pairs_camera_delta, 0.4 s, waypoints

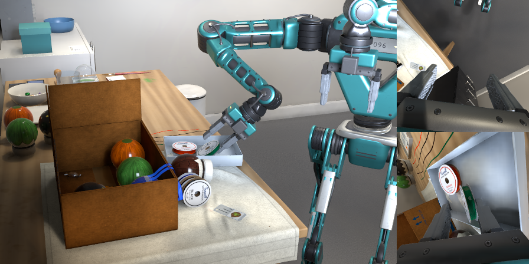R 45 29 1441, -74 61 28, 67 69 28, 48. L 339 -68 1119, -2 92 39, 89 19 -41, 94. Camera 653, 1 -92 -39

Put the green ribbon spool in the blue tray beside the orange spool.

R: grip=+38 | L: position x=+0 y=+1 z=+0
